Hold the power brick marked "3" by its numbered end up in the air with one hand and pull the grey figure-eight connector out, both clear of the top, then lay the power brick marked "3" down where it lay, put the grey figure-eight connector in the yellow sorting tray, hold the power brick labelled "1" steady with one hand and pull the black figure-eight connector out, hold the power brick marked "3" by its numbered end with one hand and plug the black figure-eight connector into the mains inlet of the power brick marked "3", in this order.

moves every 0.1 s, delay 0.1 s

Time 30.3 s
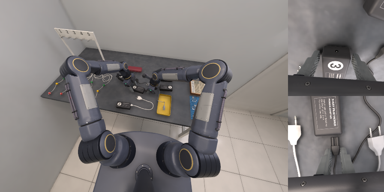C559 R511671366474596510535500594017e572570314 L481672374532594488535500594056e429574324

L501499499500500500460
L501499499500500500490
L501499499500500500490
L500499499500500500490
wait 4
R499499500
hold
R498499500
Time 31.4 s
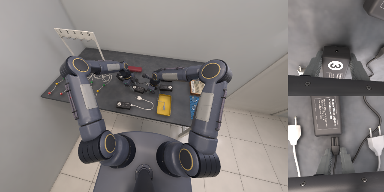C559 R511671366474596510535500594017e572570314 L481672374532594488535500594049e429574325

R496499501
R495500501
R495500501
R495499501
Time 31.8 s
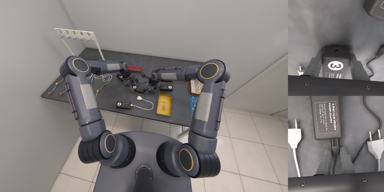C559 R509672367474596510535500594017e570571315 L481672374532594488535500594049e429574324

R495499501
R495499501
R495499501
R495499501
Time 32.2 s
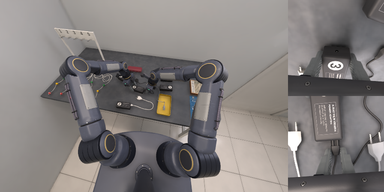C559 R508672367475596509535500594017e569571316 L480672375532594488535500594049e429574324

L504500498
hold
hold
R498499500
R500499499
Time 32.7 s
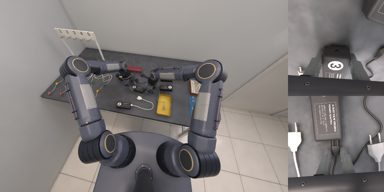C559 R508672367475596510535500594017e569571316 L480672375532594488535500594049e429574325

R502499498
R504498497
R505498497
hold
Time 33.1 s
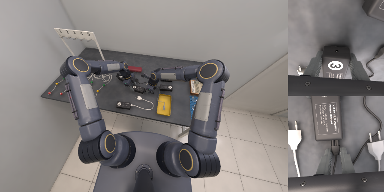C559 R509671367474596510535500594017e570571315 L481672375532594488535500594049e429574325

R500499499
R498499500
R496499501
R495499501
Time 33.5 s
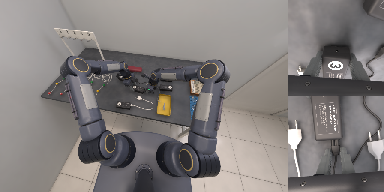C559 R509671367474596510535500594017e570570315 L481672375532594488535500594049e429574325

R495499501
R496499501
R497499501
hold
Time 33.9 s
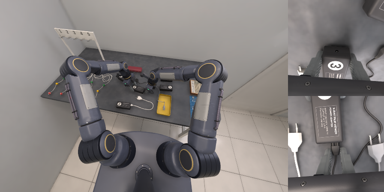C559 R507671367475596510535500594017e569571316 L481672375532594488535500594049e429574325

hold
R497499501 L503499498
R495499501 L504499497
R493499502 L506499497
R491499503 L508499496
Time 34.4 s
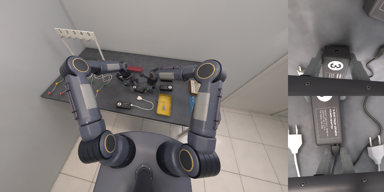C559 R506671368475596509535500594017e568571316 L481672375532594488535500594049e429574325

R490499503 L509499495
R488499503 L511500495
R487499503 L512500494
R488499503501499502510
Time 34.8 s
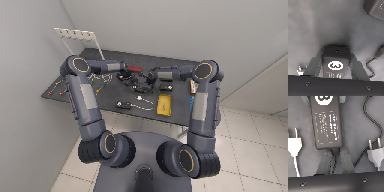C558 R505671368476597509536500593017e566572317 L481672375531594489534500594049e429573325

R492499501501499503504 L509500496
R496499500 L506500497
R499499498 L504500498
R503498497 L501500499
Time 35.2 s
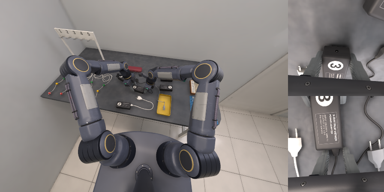C559 R505672368476597509535500594021e566572317 L481672374531594489535500594049e429574324

R504498496 L500499499
R505499497
hold
hold
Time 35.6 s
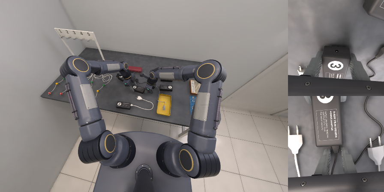C559 R507671367474596509535500594021e568571316 L481672374532594488535500593049e429574325

hold
R501500499500500500487
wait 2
R500499499
hold
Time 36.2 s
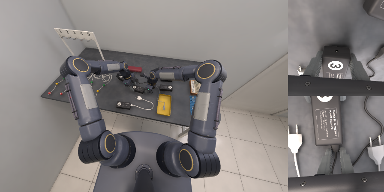C559 R507671367474596509535500594014e569571316 L481672374532594488535500594049e429574325

hold
R499499500 L501499499
R497499500 L503499498
R495499501 L506499497
R491499502 L510499495
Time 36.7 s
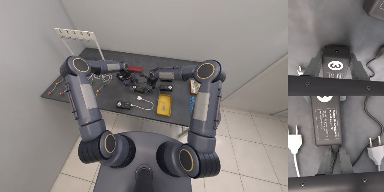C559 R507671368475596509535500594014e568571316 L481672375531594488535500594049e429574324

R488498503 L512499494
R486498504 L514500494
R486498504502500503500 L515500494
R487498502 L514500494
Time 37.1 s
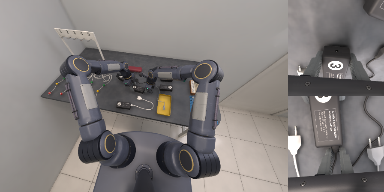C558 R506672368478597508535500594014e566572317 L481672375530595489534500594050e430573325

R490498501 L512500495
R493498500 L509500496
R497498498 L505500497
R500498497 L502500498
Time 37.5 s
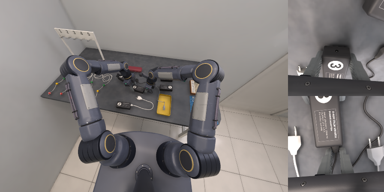C559 R506672368476597509535500594014e567572316 L481672375531595489535500594049e430573324

R501499497 L500499499
R501499498
hold
R501500499
hold
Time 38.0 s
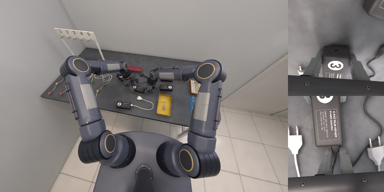C559 R506671368474596510535500594014e568571316 L481672375532594488536500593049e429574325

hold
R500500499500500500520 L501499499500500500514
hold
hold
L500499499
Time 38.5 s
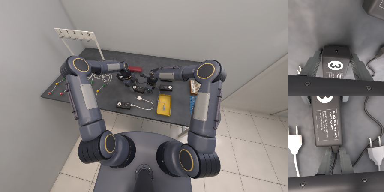C559 R506672368474596510535500594014e568571316 L481672375531594488536500593063e429574325

R500498499
hold
hold
hold
R501499499 L500496499
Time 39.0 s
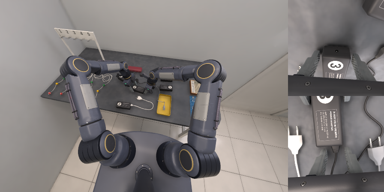C559 R506671368474596510535500594034e568571316 L481672375532594488536500593063e429574325

R502498499 L500490499
R505493497 L498479499
R509485495e511494494 L495468498
R512475492 L491460497
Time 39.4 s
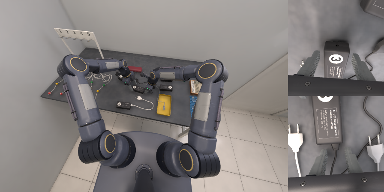C559 R508668367474596510535500594034e571569314 L480664374532594488536500593063e428569321

R513467489 L487458497
R514462487 L484462497
R514460484 L483468497
R511466485 L487479497
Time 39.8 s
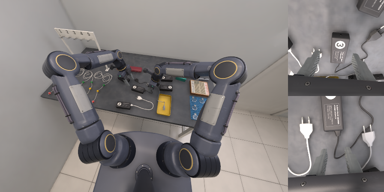C559 R513655363474596510535500594034e576562308 L474649374532594488536500593063e426563316

R508475489 L493489498
R505486493 L498496499500500500500
R502494497
hold
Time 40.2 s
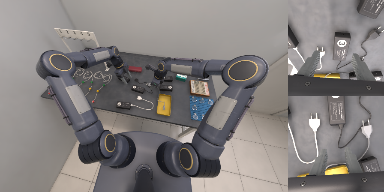C558 R516646359474596510535500594034e579556300 L471645373532594488536500593063e424561313

L500499499
hold
hold
hold
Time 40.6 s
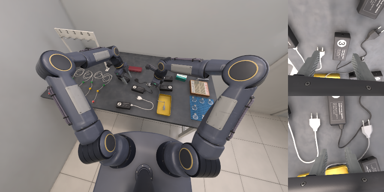C559 R516646359474596510535500594034e579556300 L471645373532594488536500593063e424561313

hold
hold
hold
hold
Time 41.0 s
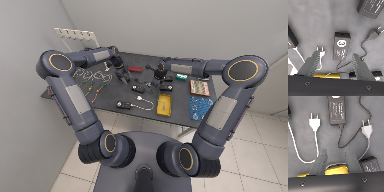C559 R516646359474596510535500594034e579556300 L471645373532594488536500593063e424561313

done
